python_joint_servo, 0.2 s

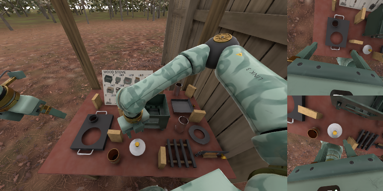R joints 111 19 -112 120 117 -81 109, 352 -50 236, -1 -1 -100, 21 -98 1, 50. L joints 97 65 -79 121 115 -99 63, 470 264 343, 31 -13 -94, -40 -92 0, 110. Torso joints 328. Base. Head -17 43. Camera 149 -24 649, 70 -22 -68, -30 -96 0
right.servo_j([1.940, 0.334, -1.959, 2.099, 2.040, -1.419, 1.901])
right.gripper.move(0.050)
left.servo_j([1.687, 1.131, -1.375, 2.110, 2.008, -1.736, 1.106])
left.gripper.move(0.110)
torso.move(0.328)
base.move(0.000, 0.000, 0.000)
head.move(-0.300, 0.752)

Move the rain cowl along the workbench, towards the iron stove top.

right.servo_j([1.977, 0.328, -1.968, 2.125, 2.040, -1.403, 1.922])
left.servo_j([1.685, 1.142, -1.340, 2.138, 2.021, -1.761, 1.129])
torso.move(0.306)
